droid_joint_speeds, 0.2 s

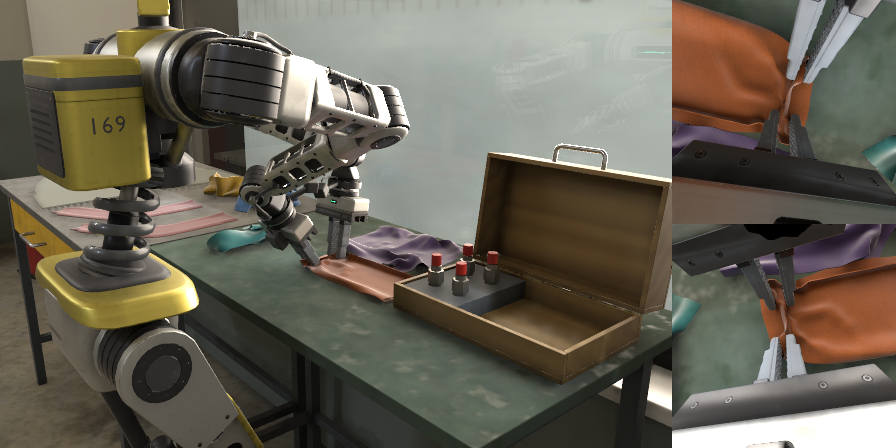R joints 78 -11 -122 93 -140 76 -60, 374 105 777, 58 5 -81, 8 -100 -1, 9. L joints 75 24 -102 79 89 -75 -121, 442 104 776, -17 -2 -98, -7 100 0, 16. Torso joints 404. Base. Camera -343 -896 1207, 59 76 -28, 78 -62 -1

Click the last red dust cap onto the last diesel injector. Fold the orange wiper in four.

[0.00, 0.00, 0.00, 0.00, 0.00, 0.00, 0.00, 0.96, 0.00, 0.10, 0.02, 0.09, -0.01, 0.05, 0.02, 0.78, 0.000, 0.000, 0.000, 0.00]
